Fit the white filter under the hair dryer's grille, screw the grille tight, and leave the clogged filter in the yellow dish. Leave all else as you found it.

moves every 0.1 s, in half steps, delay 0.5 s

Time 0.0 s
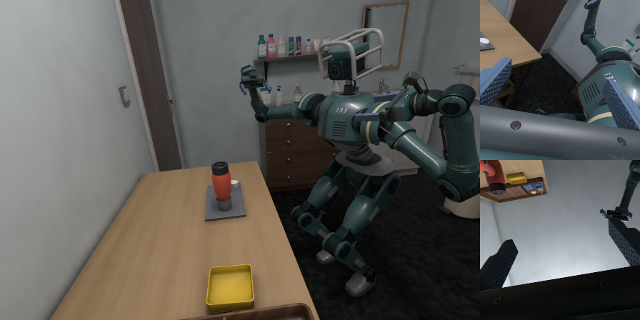C522 R517536556518540410598503521110e526580635 L595541448441518579573470562110e656599418

hold
B504502500
B513508499
B525515497
B537523496
B547528496
B553532495
B554532495
B552531495
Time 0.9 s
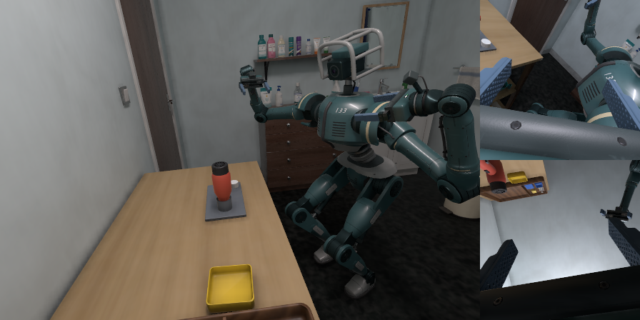C522 R514536552518539410598503521110e523580631 L591541444441518579573470561110e653599413

B547528495
B539524496
B528517497
B515509499
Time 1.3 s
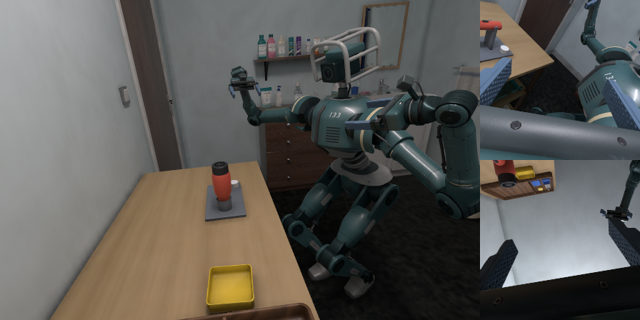C522 R502536536517540410598503520110e514580618 L578541427442518580574470560110e642599399

hold
hold
hold
hold
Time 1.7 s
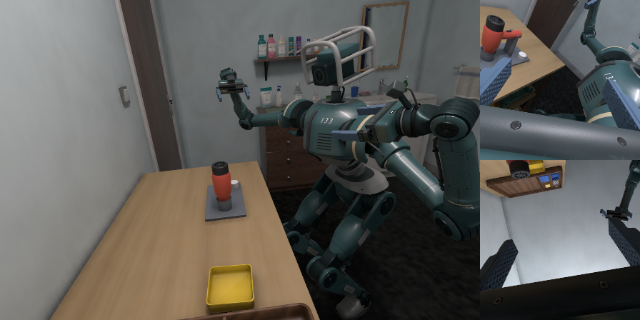C522 R488536518516540410598503519110e500580598 L563542408443518580575470559110e624599377

hold
hold
R491516486502502497462
R479536467506504492500
